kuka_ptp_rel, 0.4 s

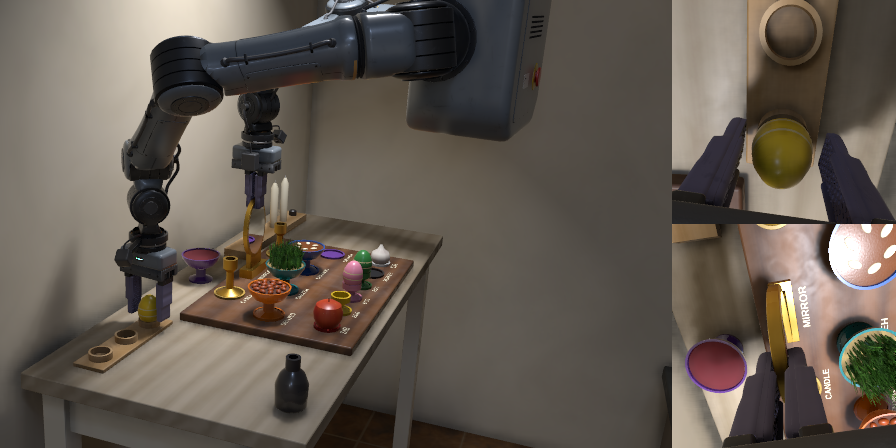R joints 92 16 -111 94 -69 0 72, 461 -63 183, 0 0 -100, -100 -10 0, 10. L joints 79 31 -121 76 -52 -1 44, 509 253 38, 0 0 -100, 100 -5 0, 57. Torso joints 668. Base. Camera -281 1340 634, 35 -89 -30, -92 -38 7

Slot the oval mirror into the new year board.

R: PTP_REL {A1 0.02, A2 0.05, A3 0.00, A4 -0.01, A5 -0.02, A6 0.00, A7 -0.05}
R: GRIP(6.9)
